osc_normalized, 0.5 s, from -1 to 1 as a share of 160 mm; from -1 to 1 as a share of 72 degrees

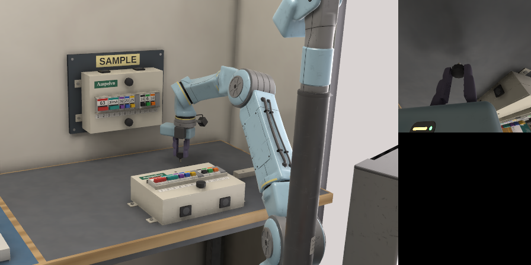R 625 -257 55, 0 0 -100, -95 -30 0, 23. Base. Camera -511 980 621, 63 -72 -28, -75 -66 4

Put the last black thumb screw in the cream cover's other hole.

[-0.398, 0.477, 0.227, 0.000, -0.004, 0.180, 0.63, 0.000, 0.000, 0.000]
